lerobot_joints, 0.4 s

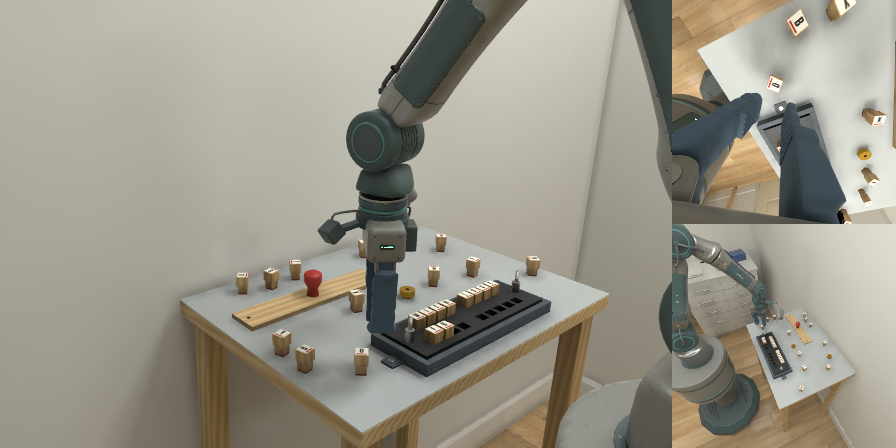R joints -2 18 127 -1 36 138, 443 12 80, 0 -1 -100, 70 -71 1, 29. Torso joints 109. Camera -35 643 494, 63 -70 -34, -74 -67 2
{"j1.pos": -2.1, "j2.pos": 17.6, "j3.pos": 126.7, "j4.pos": -1.1, "j5.pos": 35.6, "j6.pos": 138.3, "grip.pos": 32, "t1.pos": 109.4}

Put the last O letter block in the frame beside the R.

{"j1.pos": -4.1, "j2.pos": 20.5, "j3.pos": 126.3, "j4.pos": -0.4, "j5.pos": 33.2, "j6.pos": 145.7, "grip.pos": 32, "t1.pos": 109.4}
